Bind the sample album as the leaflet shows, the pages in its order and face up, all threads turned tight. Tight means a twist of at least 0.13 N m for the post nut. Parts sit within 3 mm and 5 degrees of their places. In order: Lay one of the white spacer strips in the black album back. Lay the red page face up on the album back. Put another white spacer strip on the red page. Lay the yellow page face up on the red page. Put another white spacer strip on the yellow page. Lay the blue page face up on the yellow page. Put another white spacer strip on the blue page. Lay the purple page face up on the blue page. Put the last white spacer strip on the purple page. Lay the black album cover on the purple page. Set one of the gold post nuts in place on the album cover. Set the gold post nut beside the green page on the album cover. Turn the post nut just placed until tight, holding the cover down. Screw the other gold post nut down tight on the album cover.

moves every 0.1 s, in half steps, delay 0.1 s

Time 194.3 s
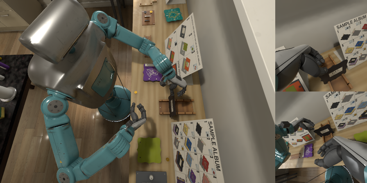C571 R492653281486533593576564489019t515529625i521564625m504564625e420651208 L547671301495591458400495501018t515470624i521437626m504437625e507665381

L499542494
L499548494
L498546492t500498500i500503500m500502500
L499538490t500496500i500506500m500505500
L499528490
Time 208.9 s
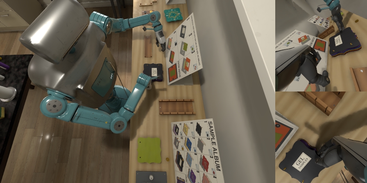C571 R512708342514557581498582442014t515533625i521562626m504561626e463669261 L534700402508598485454517587026t516484609i517429608m506457574e456678442

R498464466503500502500 Lt500494499i501508497m500500497
R503464469511500502500 Lt500497499i500499500m500499500
R515472476519500503500e485506476 Lt500496497i500502500m501500500
R521484485525500506500 Lt501498499i499496502m500500502
R520496494523500505500
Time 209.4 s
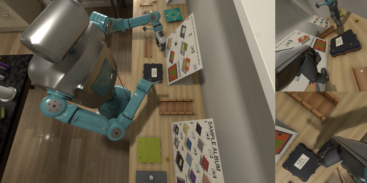C571 R512700334514551585497586449013t515533625i521561626m504561626e461668253 L534699402508598485454517587018t516477607i517432607m506456574e456678442

R515500498517500504500
R506502499509500501500
hold
hold
hold
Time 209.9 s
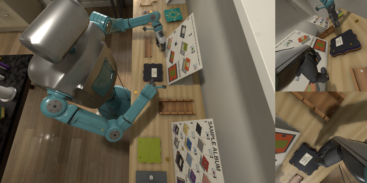C571 R515699334512540591495591460013t515533625i521561626m504561626e459670252 L534700402508598485454517587018t517476607i517430608m506457575e456678442

hold
R490486501
R478466500
R464442494499498497500
R454424480501494491500
R452418453503484481500
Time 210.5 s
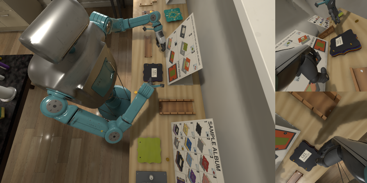C571 R511693333513541590495591460013t515533625i521561626m504561626e459669249 L534700402508598485454517587018t517476607i517430608m506457575e456678442

R455418426503474469500 L498500496
R462422400505468458500 L491496485502502501500
R466426386507462452500 L480492468502504501500
R469428378506460449500 L462488440503508502500
R470428379506460449500e399472417 L448486415506510502500
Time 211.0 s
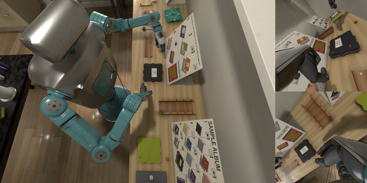C571 R500672312503535594532588466013t515533625i521561626m504561626e446662226 L532699398508599485456517588018t517476607i517430608m506457575e455678442

R472432385505462451500 L439490399506512502500e501514484
R474438396505466456500 L434494391505514503500e508518477
R482452420505474465500 L433498389505514503500e518518471
R488468448505482477500 L433500389508514503500e529520466
R494484475502490489500 L434500387508514503500e536524454
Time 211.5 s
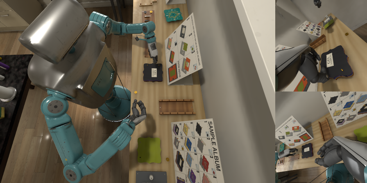C571 R492655285488533594572568486013t515533625i521561626m504561626e423655210 L516697372504599490465510593018t517476607i517430608m506457575e456682437

L434500387505514503500e540530440
L437502391505514503500e537532427
L440504397505512503500e531532418
L446514413503510502500e515528429
L453526432502508501500
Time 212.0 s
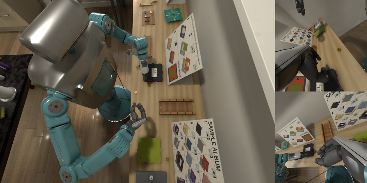C571 R492653281485533593576564490013t515533625i521561626m504561626e420654209 L500697344501600497476503597018t517476607i517430608m506457575e466689420

R500500500 L463538450502508501500
L469546463502506501500
L471548472502504501500
L475544477502504501500
L481534481
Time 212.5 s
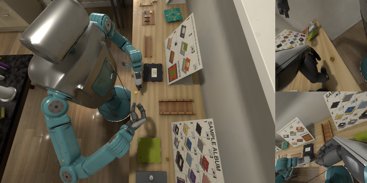C571 R491653281485532593576564490013t515533625i521561626m504561626e421654209 L490707331500600500482500598018t517476607i517430608m506457575e463694412

L490522486
L494512494
hold
hold
hold
